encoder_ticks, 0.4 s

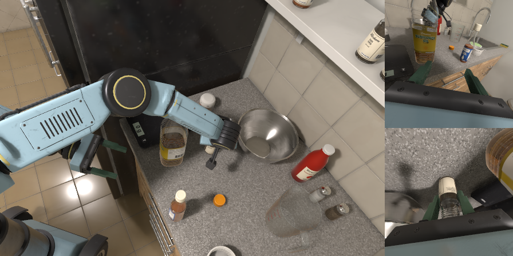R joints 93 27 133 58 91 59 -104, 476 -625 68, 42 10 -90, -21 98 1, 42. L joints 49 -15 -101 69 -33 -9 -93, 284 -364 93, 12 -97 -21, -99 -12 0, 80. Torso joints 428. Camera -10 -595 817, 57 6 -82, 28 -95 12
3106,2360,3557,2708,3083,2714,867,42,2605,1876,904,2834,1670,1948,992,80,428

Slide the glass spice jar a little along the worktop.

3079,2346,3527,2714,3133,2736,856,32,2609,1876,901,2837,1673,1945,993,80,427
